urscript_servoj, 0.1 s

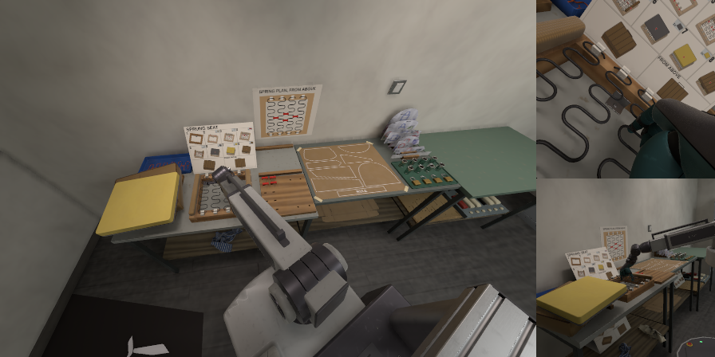R joints -3 76 77 -18 -53 35, 665 5 859, -15 3 -99, 90 -41 -15, 53, tips 15 -2 122, 15 97 121, 6 35 85, -9 30 73, -18 31 65. Torso joints 706. Base. Camera 20 131 1683, 55 -34 -76, -52 -85 0
servoj([-0.0558, 1.3310, 0.077, -0.3138, -0.9256, 0.6089])
rq_move(109)
set_thumb([0.015, -0.002, 0.122])
set_index([0.015, 0.097, 0.121])
set_middle([0.006, 0.035, 0.085])
set_ring([-0.009, 0.030, 0.073])
set_little([-0.018, 0.031, 0.065])
set_torso([0.706])
set_base([0.000, 0.000, 0.0000])

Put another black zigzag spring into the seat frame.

servoj([-0.0570, 1.3344, 0.076, -0.3136, -0.9292, 0.6090])
rq_move(102)
set_thumb([0.015, -0.005, 0.122])
set_index([0.015, 0.095, 0.121])
set_middle([0.006, 0.036, 0.087])
set_ring([-0.009, 0.031, 0.076])
set_little([-0.018, 0.032, 0.067])
set_base([0.000, 0.000, 0.0001])
